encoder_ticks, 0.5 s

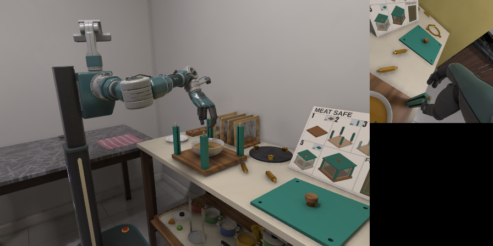R joints 95 95 -88 122 59 -109 109, 360 -481 230, 1 3 -100, 2 -100 -3, 41, tips 15 19 125, 24 74 125, 7 75 126, -10 41 61, -22 40 55. Torso joints 697. Base. Camera -255 -1238 476, 54 81 -24, 82 -56 -5
3124,3134,1043,3441,2720,812,3284,41,15,19,125,24,74,125,7,75,126,-10,41,61,-22,40,55,697,0,0,2048

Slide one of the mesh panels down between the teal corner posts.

3147,2923,1017,3289,2714,818,3369,42,15,18,125,24,75,125,7,75,126,-10,41,65,-21,40,58,698,0,0,2048
